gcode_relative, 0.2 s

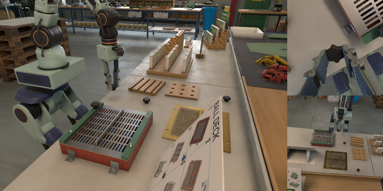R 370 -28 128, 0 1 -100, -31 -95 -1, 31. Base. Camera 767 -767 500, -28 84 -46, 95 32 0

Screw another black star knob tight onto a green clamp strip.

G91 G1 X-5.8 Y-44.3 Z0.6 A-0.1 B0.1 C21.8 S0.0
